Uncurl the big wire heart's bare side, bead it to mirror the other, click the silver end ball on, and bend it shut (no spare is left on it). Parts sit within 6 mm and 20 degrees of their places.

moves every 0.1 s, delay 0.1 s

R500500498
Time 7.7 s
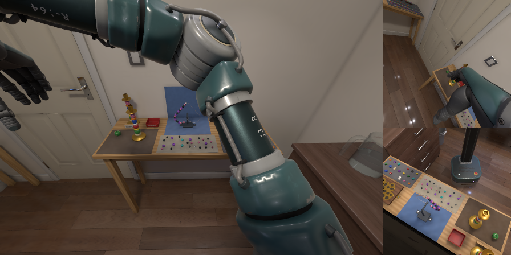C537 R417536309499600499444500583096t515488623i521606624m504606625r487607622l472604602e506513316 E466536

B502501497
B508504491
B517509481
B526514471
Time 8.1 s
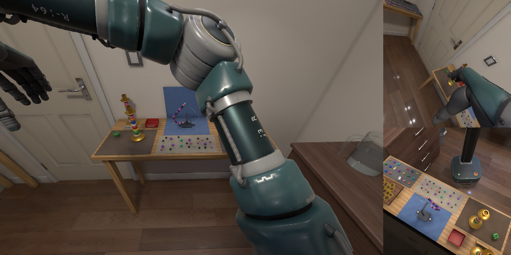C537 R416536309499600499444500583096t515488623i521606624m504606625r487607622l472604602e505513316 E466536

R497501500 B534518462
B541520455
B547523449
B551524444
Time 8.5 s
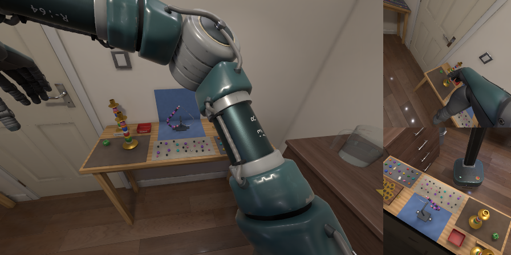C537 R416536309500600499444500583096t515488623i521606624m504606625r487607622l472604602e506513315 E466536

B553525441
B554526439
B554526439
B553525441
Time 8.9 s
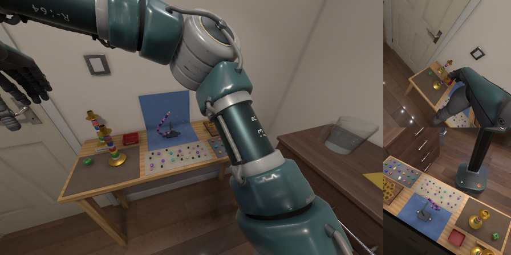C537 R417536309499600499444500583096t515488623i521606624m504606625r487607622l472604602e507513314 E466536

B550524445
B546522449
B540520455
B533516463
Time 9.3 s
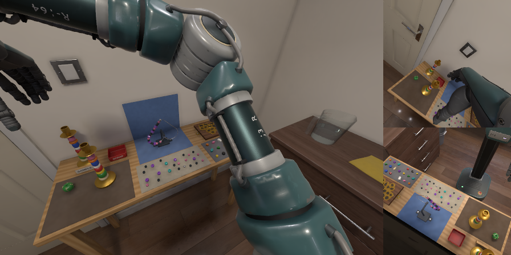C537 R417536309500600499444500583096t515488623i521606624m504606625r487607622l472604602e507513314 E466536

B525513472
B516508481
B507504491
hold
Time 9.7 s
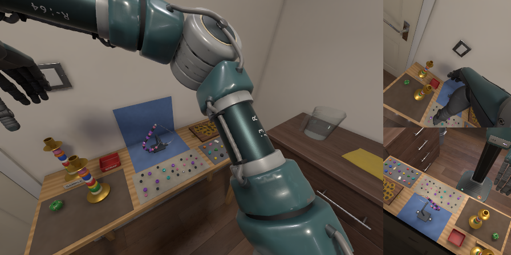C537 R417536309500600499444500583096t515488623i521606624m504606625r487607622l472604602e507512315 E466536

hold
hold
hold
hold
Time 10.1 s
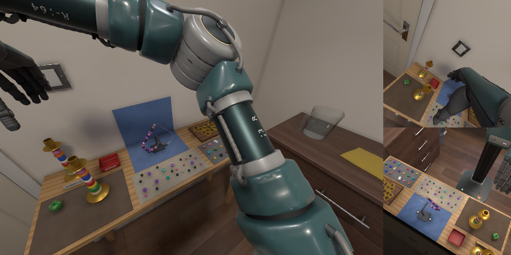C537 R417536309499600499444500583096t515488623i521606624m504606625r487607622l472604602e506513316 E466536

hold
hold
hold
R500502498
R500507499e499508500
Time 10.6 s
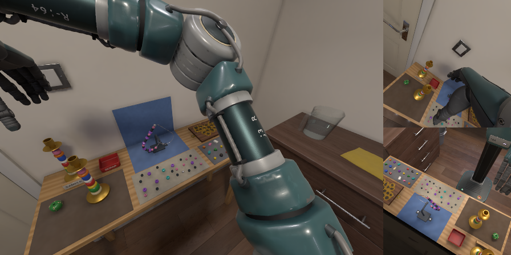C537 R417536309499600499444500583096t515488623i521606624m504606625r487607622l472604602e506513316 E466536

R499513499e499515500
R499519499e499521500
R500524498e500523501
R500528498e500525502
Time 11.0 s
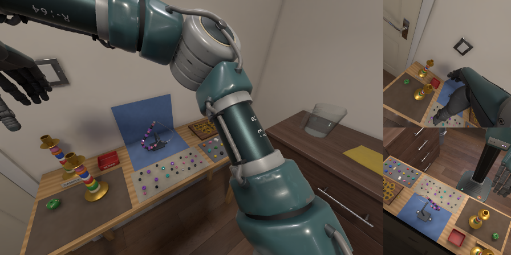C537 R417536309499600499444500583096t515488623i521606624m504606625r487607622l472604602e506514316 E466536

R500525498e500524502
R500522499e499522501
R500519498e499521500
R500519498e499521500
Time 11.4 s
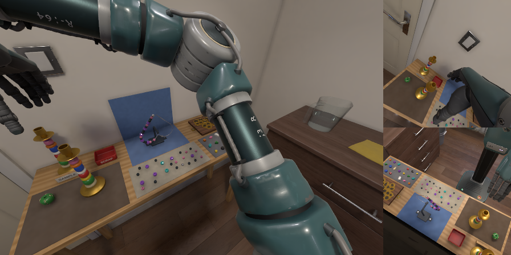C537 R417538309499600499444500583096t515488623i521606624m504606625r487607622l472604602e506514316 E466536

R499520498e499521500
R499520499e499521500
R500520499e499521500
R500521498e500522500
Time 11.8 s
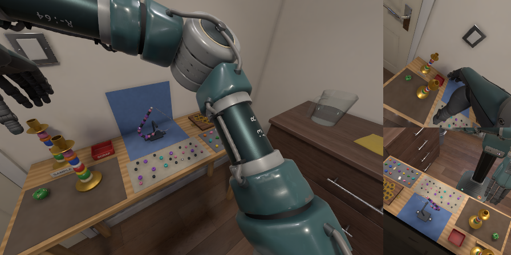C537 R416538309499600499444500583096t515488623i521606624m504606625r487607622l472604602e506514316 E466536

R500521498e500522500
R500521498e499522500
R500520499e499522500
R500519499e499522500
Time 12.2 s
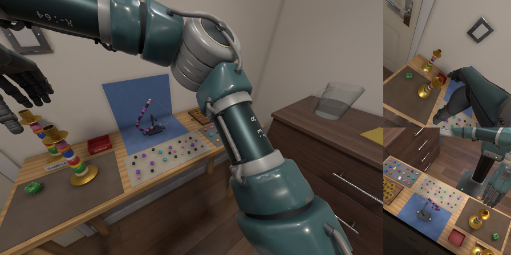C537 R417538309499600499444500583096t515488623i521606624m504606625r487607622l472604602e506513316 E466536

R499515499e499520498
R499509498e499513498
hold
hold
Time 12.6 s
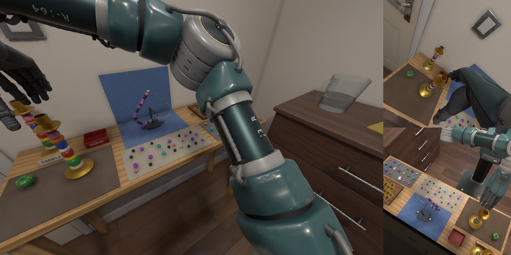C537 R416536309500600499444500583096t515488623i521606624m504606625r487607622l472604602e506513316 E466536

hold
hold
R500500499 E501500
E516497
E539492
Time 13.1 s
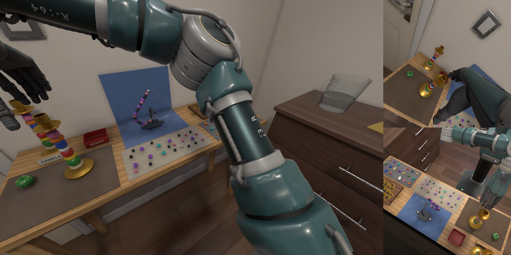C537 R417536309499600499444500583096t515488623i521606624m504606625r487607622l472604602e506513316 E466536

E560488
E563488
E545492
hold
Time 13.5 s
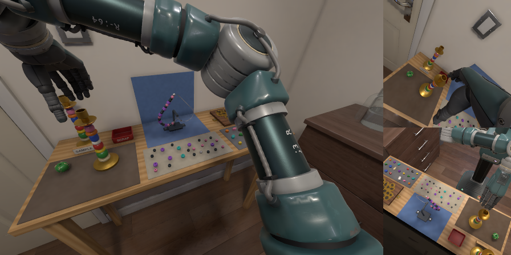C535 R434537324499600499461500592096t515488623i521606624m504606625r487607622l472604602e523514313 E478534

hold
hold
hold
hold
